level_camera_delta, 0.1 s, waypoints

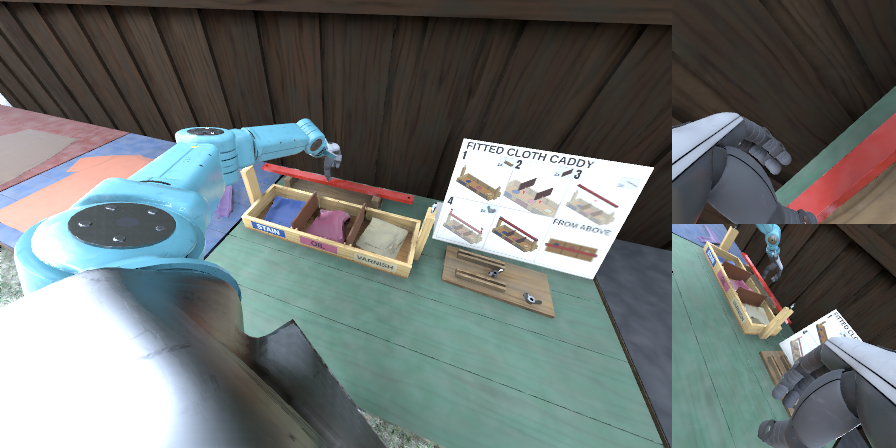R 373 332 -2, -2 99 14, -18 -14 97, 25, tips 15 27 125, 21 66 125, 4 67 125. L -13 469 730, 5 99 12, -36 13 -93, 54, tips 15 -12 125, 21 -81 125, 4 -82 125. Base. Head 49 45. Camera 1374, 0 71 70, 100 0 0

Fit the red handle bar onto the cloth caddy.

R500501500500501500499t500500500i501500500m500499500 L500507500500501500499t500500500 B500500500 E497500
